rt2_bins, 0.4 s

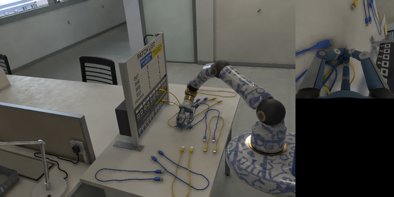R 529 -185 28, 9 78 -62, 89 21 39, 4, tips 0 -11 145, 2 2 141, -10 11 146. Base. Camera 64 1071 938, 41 -78 -47, -91 -41 -12

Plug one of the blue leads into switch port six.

0 128 128 144 128 128 128 255 128 123 131 134 131 134 123 131 134 128 128 128
